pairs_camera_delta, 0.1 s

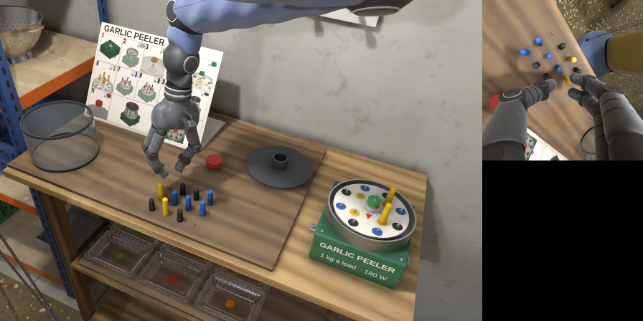R -170 12 968, -17 86 49, -86 12 -50, 21, tips 0 -22 176, 15 22 178, -15 21 178. Camera 752, 7 -78 -63

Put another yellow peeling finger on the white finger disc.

position x=-30 y=+10 z=+14 rotation rx=+0.1 ry=-0.7 rz=+0.0 grip=+1 thumb thumb_x=+0 thumb_y=+0 thumb_z=+0 index index_x=+0 index_y=+0 index_z=+0 middle middle_x=+0 middle_y=+0 middle_z=+0
